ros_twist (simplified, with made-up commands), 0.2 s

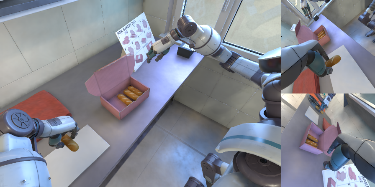R 726 -101 202, 37 3 -93, 25 96 13, 22, tips 22 29 153, 23 87 155, 8 54 93. L 637 499 133, 11 9 -99, -16 98 7, 16, tips 21 -32 153, 23 -82 154, 8 -56 78. Camera 237 505 738, 47 -49 -73, -69 -72 4

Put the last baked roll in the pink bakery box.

right_twist: {linear: {x: 0.000, y: 0.000, z: 0.000}, angular: {x: 0.00, y: 0.00, z: 0.00}}
right_gripper: {position: 0.021}
right_thumb: {thumb_x: 0.000, thumb_y: 0.000, thumb_z: 0.000}
right_index: {index_x: 0.000, index_y: 0.000, index_z: 0.000}
right_middle: {middle_x: 0.000, middle_y: 0.000, middle_z: 0.000}
left_twist: {linear: {x: 0.066, y: -0.264, z: -0.001}, angular: {x: 0.19, y: -0.05, z: -0.03}}
left_gripper: {position: 0.001}
left_thumb: {thumb_x: 0.000, thumb_y: 0.000, thumb_z: 0.000}
left_index: {index_x: 0.000, index_y: 0.000, index_z: 0.000}
left_middle: {middle_x: 0.000, middle_y: 0.000, middle_z: 0.000}
